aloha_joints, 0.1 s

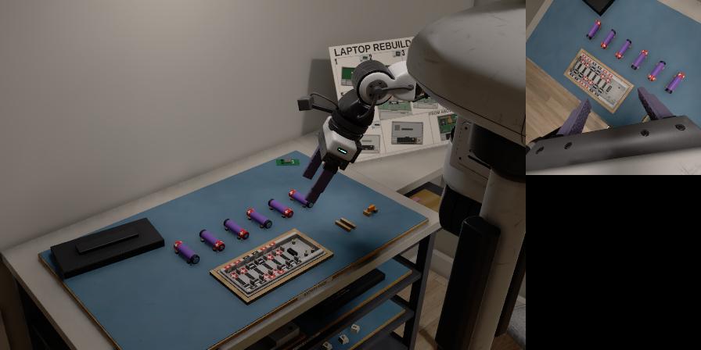R joints 79 103 -79 140 -73 61 4, 583 54 159, 20 39 -90, 85 -52 -4, 84. Torso joints 650. Camera -206 634 732, 75 -45 -50, -51 -86 1
[1.375, 1.800, -1.375, 2.446, -1.267, 1.065, 0.069, 0.76, 0.650]

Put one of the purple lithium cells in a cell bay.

[1.215, 1.744, -1.452, 2.385, -1.337, 0.996, -0.011, 0.76, 0.650]
